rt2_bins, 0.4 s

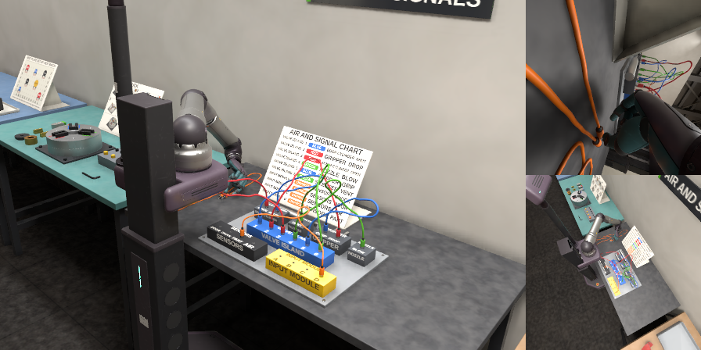R 405 169 827, -81 -12 -57, 14 -99 0, 13, tips 15 27 124, 15 67 126, 7 43 74, -10 40 66, -22 39 60. Base. Camera -915 -1183 1726, 68 61 -40, 67 -74 2

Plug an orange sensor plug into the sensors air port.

0 118 124 124 128 128 128 221 128 128 128 128 128 128 128 128 128 128 128 128 128 128 128 128 128 128
